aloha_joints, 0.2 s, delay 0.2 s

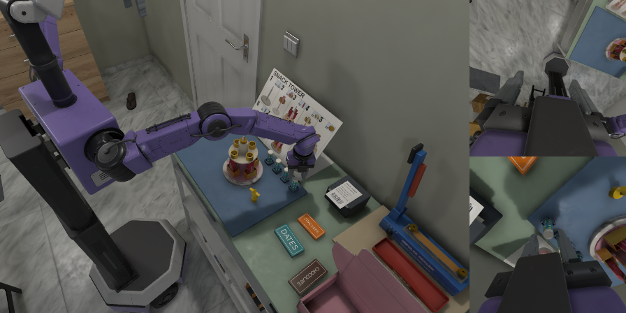R joints 109 19 -20 48 34 -72 117, 599 -506 97, 0 0 -100, -78 63 0, 41. L joints 157 34 55 78 16 -144 93, 443 226 543, 0 0 -100, 0 -100 0, 94. Torso joints 789. Base. Camera -56 -882 1056, 43 48 -76, 74 -67 0
[2.739, 0.597, 0.967, 1.359, 0.275, -2.516, 1.624, 1.00, 1.895, 0.339, -0.343, 0.836, 0.599, -1.250, 2.041, 0.44, 0.789, 0.000, 0.000, 0.000]

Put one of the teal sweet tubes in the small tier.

[2.740, 0.598, 0.967, 1.360, 0.275, -2.516, 1.624, 1.00, 1.825, 0.349, -0.328, 0.803, 0.604, -1.211, 2.033, 0.44, 0.789, 0.000, 0.000, 0.000]
